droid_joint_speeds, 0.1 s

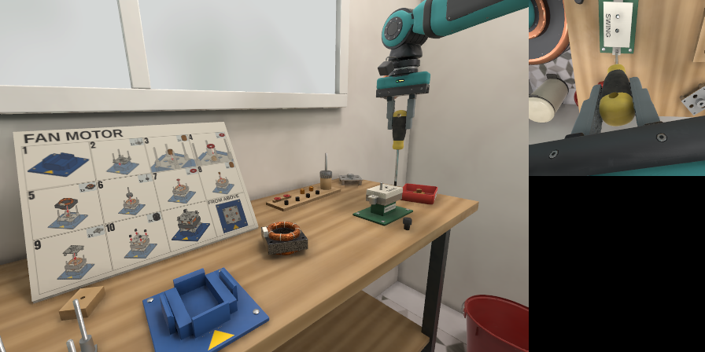R joints 0 -13 105 0 89 65, 519 -1 235, 0 -1 -100, 90 43 -1, 31. Camera 72 581 262, 90 -38 -22, -40 -91 -5

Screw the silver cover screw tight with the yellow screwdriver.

[-0.01, 0.01, -0.01, 0.00, 0.00, -2.03, 0.80]
